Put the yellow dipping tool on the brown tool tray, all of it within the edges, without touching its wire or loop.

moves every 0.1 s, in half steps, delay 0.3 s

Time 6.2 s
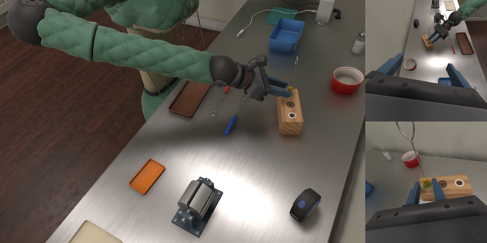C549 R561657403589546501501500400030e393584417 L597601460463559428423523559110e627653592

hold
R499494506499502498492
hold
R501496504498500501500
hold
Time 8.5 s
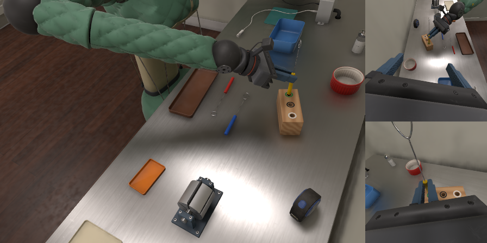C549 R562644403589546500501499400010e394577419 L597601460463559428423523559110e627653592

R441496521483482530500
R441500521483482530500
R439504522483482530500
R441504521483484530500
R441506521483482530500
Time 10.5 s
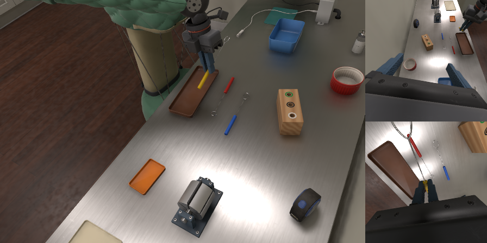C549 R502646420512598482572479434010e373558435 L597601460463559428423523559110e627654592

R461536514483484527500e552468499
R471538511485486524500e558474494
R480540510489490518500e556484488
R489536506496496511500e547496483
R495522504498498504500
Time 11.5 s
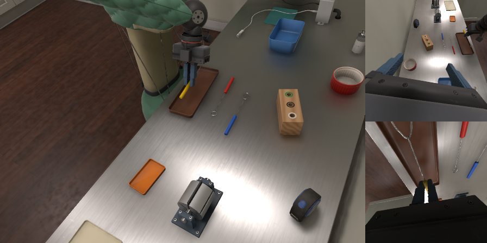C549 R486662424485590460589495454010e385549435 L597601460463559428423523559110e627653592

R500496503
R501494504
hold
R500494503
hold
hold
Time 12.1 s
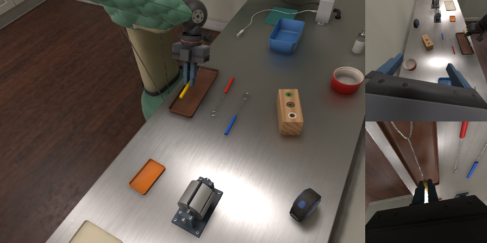C549 R486662425485591460589495454010e385549435 L597601460463559428423523559110e627653592

R498512501
R498528501
R498540501
R498540501
R498536504
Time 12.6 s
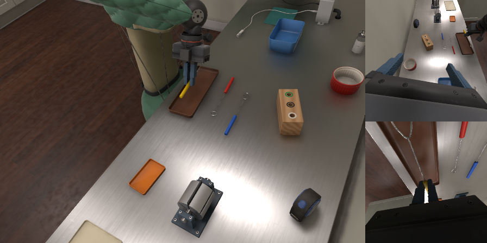C549 R486662425485591460589495454010e385549435 L597601460463559428423523559110e627653592

R500526503
R500516503
R500510503
R500504503
hold
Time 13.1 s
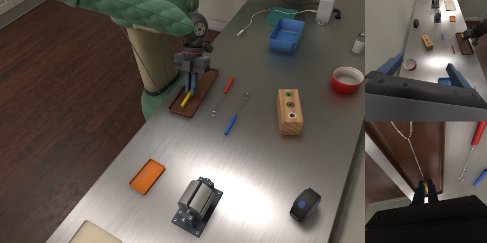C549 R486673424485591460589495454010e390553431 L597601460463559428423523559110e627653592

hold
hold
R500496503500500500514
hold
hold
hold
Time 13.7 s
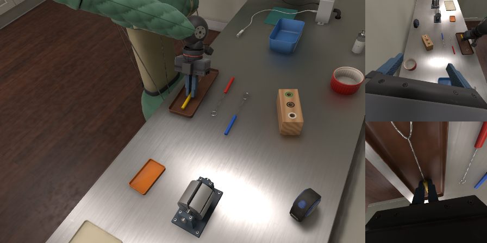C549 R486675424485591460589495454010e391553431 L597601460463559428423523559110e627653592

R498486501
R500466503
R500440507498500501513
R505420516
R509410526500500500530
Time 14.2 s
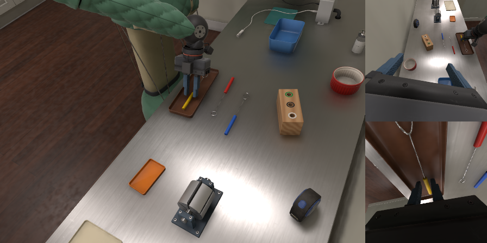C549 R486673424485591461589495454024e390553431 L597601460463559428423523559110e627653592

R512410533
R511424532
R509442526
R506462518 L500498503
R502482509
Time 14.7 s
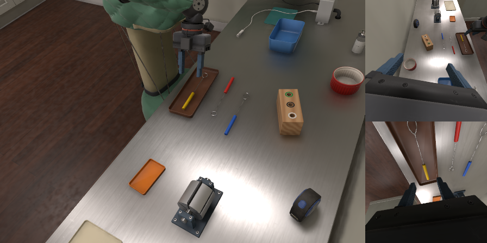C549 R488653430485590460589495454054e385545438 L597601460463559428423523559110e627653592

hold
R500496503
hold
hold
hold
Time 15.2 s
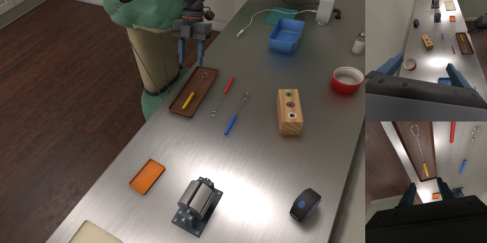C549 R489647432485591460589495454054e384541441 L597601460463559428423523559110e627653592

hold
hold
hold
hold
hold
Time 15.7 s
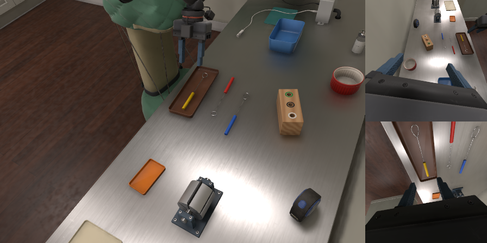C549 R489646432485591460589495454054e384541442 L597601460463559428423523559110e627653592

done
